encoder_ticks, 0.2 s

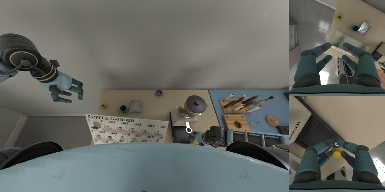R joints 18 81 -88 124 -151 46 24, 178 -318 817, -1 0 -100, -70 -71 0, 3, tips 19 -11 129, 19 7 127, -19 17 130, -19 -18 131. L joints 101 88 -98 137 -88 92 -21, 331 299 1124, 0 0 -100, 34 -94 0, 27, tips 19 22 131, 19 -22 131, -19 -22 131, -19 21 131. Torso joints 843. Base. Head 0 62. Camera 117 0 1524, 47 0 -88, 0 -100 0
2251,2972,1051,3456,329,2576,2316,3,19,-11,129,19,7,127,-19,17,130,-19,-18,131,3192,3050,937,3604,1052,3089,1804,27,19,22,131,19,-22,131,-19,-22,131,-19,21,131,843,0,0,2048,2047,2752

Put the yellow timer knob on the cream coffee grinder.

2251,2961,1052,3441,328,2573,2315,3,19,-11,129,19,8,127,-19,6,127,-19,-7,127,3192,3051,937,3604,1052,3090,1805,27,19,21,131,19,-21,131,-19,-22,131,-19,21,131,843,0,0,2048,2046,2752
